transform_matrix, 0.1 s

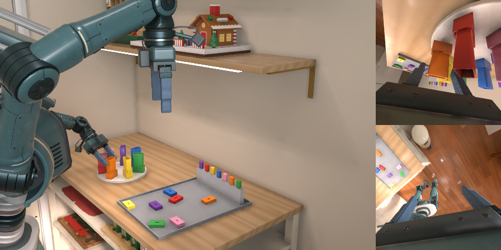R 388 -283 540, 0 0 -100, 0 -100 0, 110. L 291 537 93, 56 -42 -71, 60 80 0, 63. Base. Camera 245 -1128 737, 23 93 -28, 97 -24 -1
right matrix: 1.000 0.000 0.000 0.388 0.000 -1.000 0.000 -0.283 0.000 0.000 -1.000 0.540; gripper: 0.110
left matrix: -0.566 0.601 0.564 0.291 0.429 0.799 -0.421 0.537 -0.704 0.003 -0.710 0.093; gripper: 0.063
base: 0.000 0.000 0.000

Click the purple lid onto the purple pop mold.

right matrix: 1.000 -0.001 0.000 0.388 -0.001 -1.000 0.000 -0.283 0.000 0.000 -1.000 0.540
left matrix: -0.568 0.600 0.563 0.291 0.429 0.800 -0.420 0.537 -0.702 0.003 -0.712 0.095; gripper: 0.066
